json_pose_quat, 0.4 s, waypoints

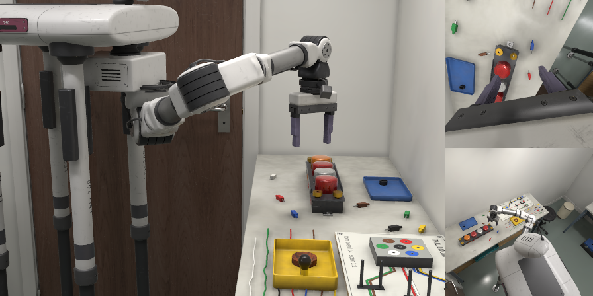R 641 70 1045, 0 -1 -100, -72 -69 1, 80. Base. Camera 906 -1405 1389, -31 92 -24, 95 32 0
{"arm": {"position": [0.641, 0.070, 1.045], "rotation": [0.004, 0.919, -0.394, 0.003], "gripper": 0.080}, "base": [0.000, 0.000, 0.000]}

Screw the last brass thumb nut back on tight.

{"done": true}
